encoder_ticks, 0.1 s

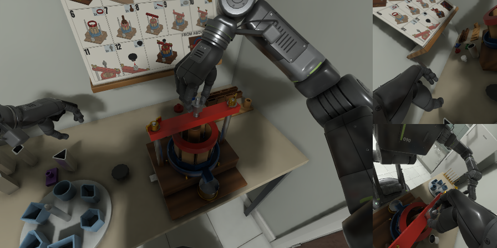R joints 86 35 -56 90 117 -101 -56, 427 -118 289, 0 0 -100, -50 87 0, 15, tips 15 25 125, 15 67 125, 6 43 74, -10 40 66, -21 39 60. L joints 96 69 -97 112 76 -34 15, 520 232 181, 21 -15 -97, -80 55 -26, 44, tips 15 -17 125, 23 -77 126, 6 -76 125, -10 -41 66, -21 -39 60. Torso joints 251. Base. Head -13 43. Camera 112 -17 579, 65 -16 -74, -22 -98 2
3027,2445,1413,3076,3381,896,1410,15,15,25,125,15,67,125,6,43,74,-10,40,66,-21,39,60,3141,2830,948,3322,2918,1662,2224,44,15,-17,125,23,-77,126,6,-76,125,-10,-41,66,-21,-39,60,251,0,0,2048,1904,2542

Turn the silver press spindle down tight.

3032,2509,1401,3159,3341,1009,1585,0,16,31,123,16,62,123,6,43,71,-10,40,63,-21,39,57,3143,2831,950,3324,2919,1660,2224,44,15,-17,125,23,-77,126,6,-76,125,-10,-41,66,-21,-39,60,250,0,0,2048,1905,2542
